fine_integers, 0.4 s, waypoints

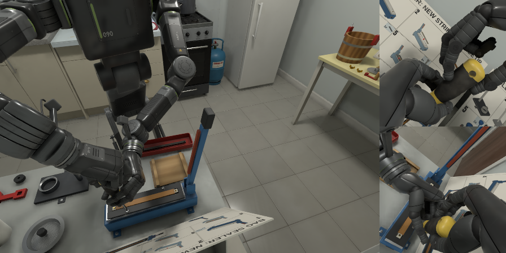R 557 -216 252, -5 -16 -99, 23 96 -17, 29, tips 14 23 124, 24 66 126, 6 68 125, -10 40 66, -21 39 60. L 565 -232 196, 40 -90 -17, -91 -40 0, 8, tips 15 -35 124, 24 -59 126, 6 -58 125, -10 -41 66, -21 -39 60. Base. Camera 877 -176 659, -63 38 -68, 52 85 -1
55700,-21639,25218,-3578,-30751,2572,2867,1437,2339,12423,2368,6618,12553,650,6794,12513,-964,4018,6569,-2126,3908,5953,56455,-23229,19598,16613,-10814,13936,827,1527,-3520,12444,2402,-5851,12585,635,-5841,12486,-962,-4061,6647,-2136,-3918,5960,0,0,0

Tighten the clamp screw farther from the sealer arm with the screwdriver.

55365,-21090,24876,-13718,-27475,2653,1140,1708,4567,11781,2251,5620,12220,598,5654,12129,-959,4016,6056,-2024,3960,5574,56414,-23235,19606,16610,-10815,13931,822,1426,-3517,12444,2385,-5781,12533,635,-5860,12494,-964,-4065,6663,-2114,-3916,5957,2,5,1
